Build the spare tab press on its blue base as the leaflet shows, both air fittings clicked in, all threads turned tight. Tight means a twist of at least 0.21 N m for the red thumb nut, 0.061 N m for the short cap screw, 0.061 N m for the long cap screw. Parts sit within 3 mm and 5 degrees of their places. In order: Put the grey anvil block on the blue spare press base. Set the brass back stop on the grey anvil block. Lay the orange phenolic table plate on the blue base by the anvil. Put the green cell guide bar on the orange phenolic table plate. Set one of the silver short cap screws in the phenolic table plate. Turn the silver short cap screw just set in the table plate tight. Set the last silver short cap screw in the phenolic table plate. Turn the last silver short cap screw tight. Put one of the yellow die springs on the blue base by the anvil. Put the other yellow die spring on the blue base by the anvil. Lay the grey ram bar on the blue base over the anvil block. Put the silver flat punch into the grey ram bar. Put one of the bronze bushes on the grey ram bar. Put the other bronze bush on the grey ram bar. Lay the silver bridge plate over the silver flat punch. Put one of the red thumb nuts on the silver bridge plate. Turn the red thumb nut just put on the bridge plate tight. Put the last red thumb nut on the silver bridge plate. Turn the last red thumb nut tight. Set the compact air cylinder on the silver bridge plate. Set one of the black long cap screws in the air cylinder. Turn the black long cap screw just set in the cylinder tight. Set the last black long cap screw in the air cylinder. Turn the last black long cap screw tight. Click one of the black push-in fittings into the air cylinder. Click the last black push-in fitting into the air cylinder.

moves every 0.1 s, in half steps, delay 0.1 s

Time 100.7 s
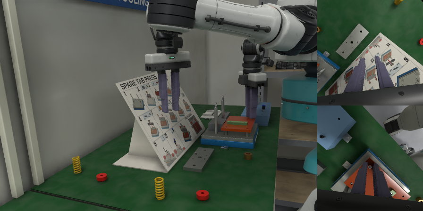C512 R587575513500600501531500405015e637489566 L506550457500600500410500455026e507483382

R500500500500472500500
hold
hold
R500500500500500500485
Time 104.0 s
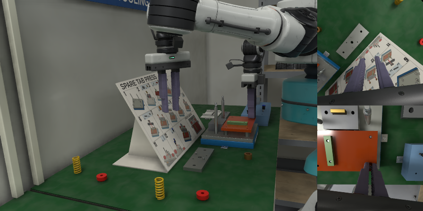C512 R587575513501600500562499579007e637493566 L506550457500600500410500455026e507484382

R494500501500608502500e500502500
R494500501500610502500
R496500500500610502500
R496500502500610502500
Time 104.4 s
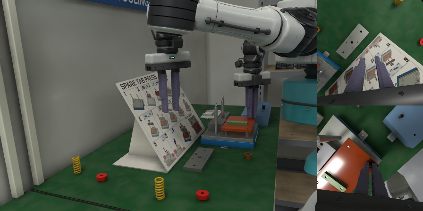C512 R587575513500600500600500508007e638494566 L506550457500600500410500455026e507484382

R498500502500592500500
R498500502500550500500
hold
hold
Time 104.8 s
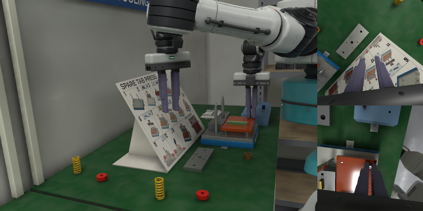C512 R587575513500600500590500456007e638495567 L506550457500600500410500455026e507484382

R498500502500500500510
R498500502500500500508
hold
hold
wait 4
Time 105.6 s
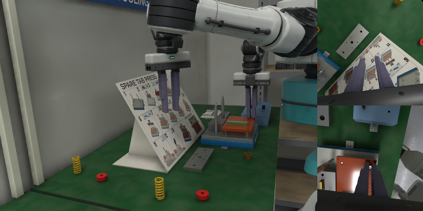C512 R587575513500600500590499456007e638495567 L506550457500600500410500455026e507484382

R500500500502496500500
R502500498502462500500
R500500498500418500500
R500500500498396500500
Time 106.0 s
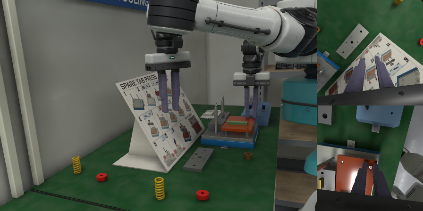C512 R587575513500600501594500467015e638495566 L506550457500600500410500455026e507484382

R500500500498392500500
R500500500500390500500e500494500
R500500500500390500500
R500500500500390500500
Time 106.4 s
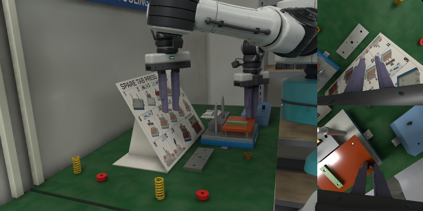C512 R587575513500600500589500545015e638495567 L506550457500600500410500455026e507484382

R500500500500392502500e502490500
R500502500498392500500
R500500500498390500500
R500498500500390500500
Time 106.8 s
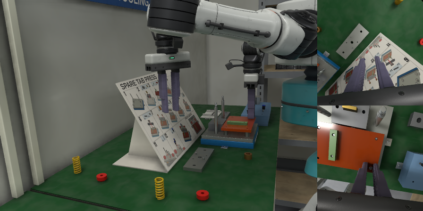C512 R587575513500600500528500596015e638494566 L506550457500600500410500455026e507485382

R500500500500390500500
R500500500500392500500e498492500
R500500500500392500500
R500502500500390500500
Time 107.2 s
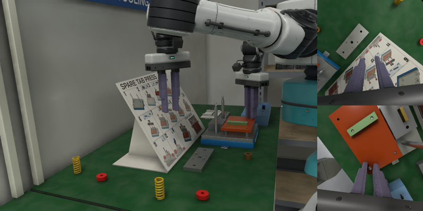C512 R587575513500600500448500585015e638493566 L506550457500600500410500455026e507484382

R500504500500390500500
R500500500498392500500
R502498500500392500500
R500498500500390500500
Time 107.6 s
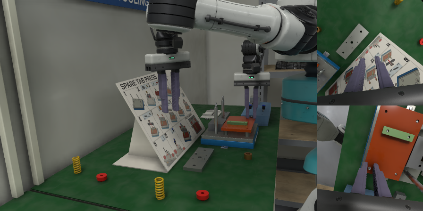C512 R587575513500600500402500519015e638493566 L506550457500600500410500455026e507483382

R500500500500390500500
R500500502500392500500
R500500502500392500500
R500500500500390500500e500490500
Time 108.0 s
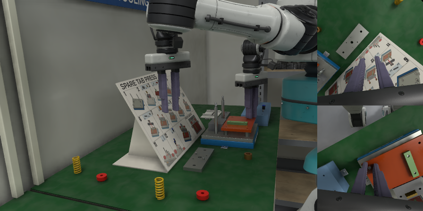C512 R587575513500600500419500441015e638493566 L506550457500600500410500455026e507483382

R500500500500390500500
R500500500500390500500
R500500500500392500500
R500500500500392500500
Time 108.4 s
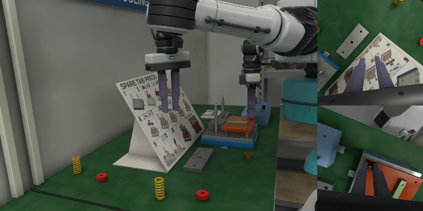C512 R587575513500600500490500401015e637491566 L506550457500600500410500455026e507484382

R500500500500394500500
R500500500500428500500
R500500500500472500500
hold
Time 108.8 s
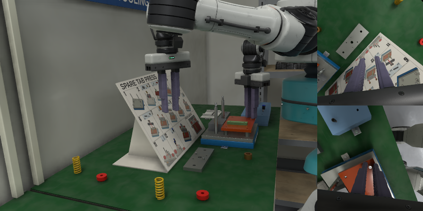C512 R587575513500600500557500418015e638492566 L506550457500600500410500455026e507484382

hold
R500500500500500500485
hold
hold
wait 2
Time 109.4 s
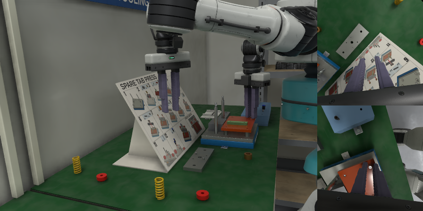C512 R587575513500600500559500419015e638492566 L506550457500600500410500455026e507484382

hold
R500500500500518500500
R500500500502560500500e498492498
R500500500502594500500
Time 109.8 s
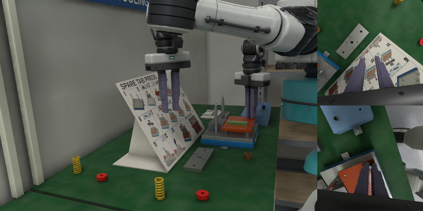C512 R587575513500600500555500416007e638492566 L506550457500600500410500455026e507484382

R500500500500606500500
R500500498500608500500
R500500498500610500500
R500500498500610500500
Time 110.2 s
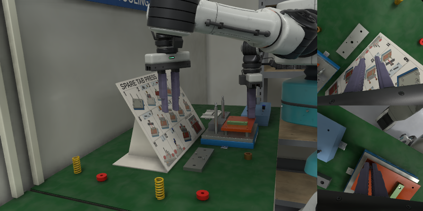C512 R587575514501600501482501402007e637491566 L506550457500600500410500455026e507485382

R500500498500610500500
R500500496500608502500e500496500
R500500496500608502500
R500500496498610500500
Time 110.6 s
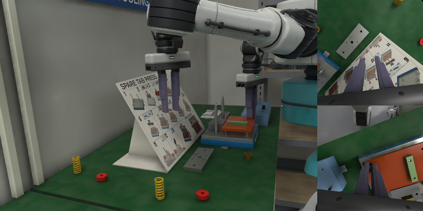C512 R587575514501600501415501447007e637492566 L506550457500600500410500455026e507485382

R498500496498610500500
R498500496498608502500
R498500496500608502500
R498500496498610502500e500500498
